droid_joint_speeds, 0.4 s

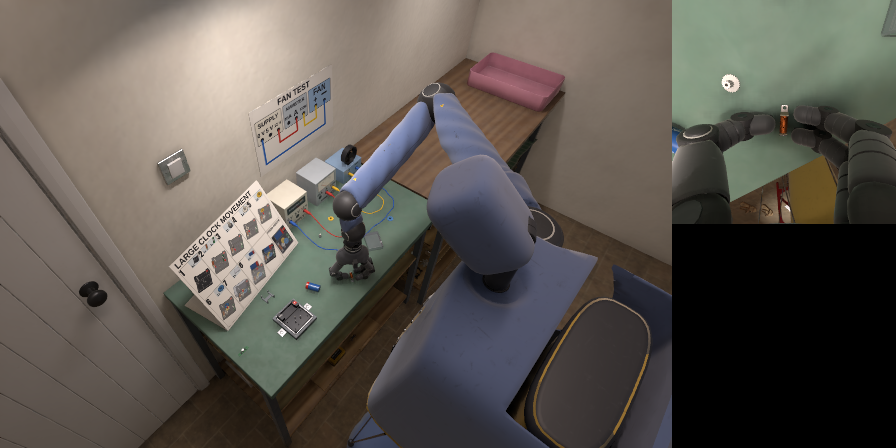R joints 92 41 -120 130 -67 -17 -59, 514 -196 2, 0 -1 -100, -59 -81 0, 20, tips 0 -22 158, 15 20 160, -15 20 160. Torso joints 731. Base. Camera 2 434 1233, 44 -48 -76, -74 -68 -1

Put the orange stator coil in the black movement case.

[0.01, 0.01, 0.01, 0.01, -0.01, 0.01, 0.01, 0.96, 0.000, 0.018, 0.000, 0.000, -0.020, 0.001, 0.000, -0.018, 0.001, 0.000, 0.000, 0.000, 0.000]
